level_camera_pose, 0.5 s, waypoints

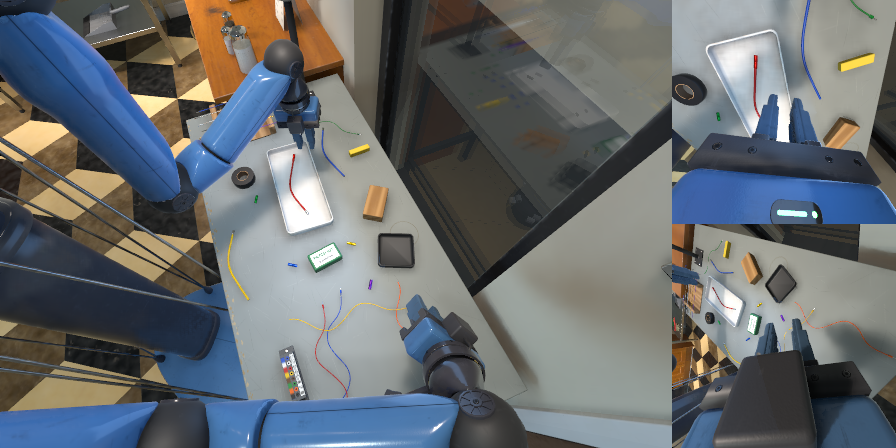R 111 529 114, -3 74 67, 76 45 -46, 24. L -110 607 551, 4 100 2, 100 -4 -9, 20. Base. Camera 717, -5 89 46, 100 6 0
R528632278497574567576545454024 L472652388504600502600496491020 B500500500

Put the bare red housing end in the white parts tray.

L473652388
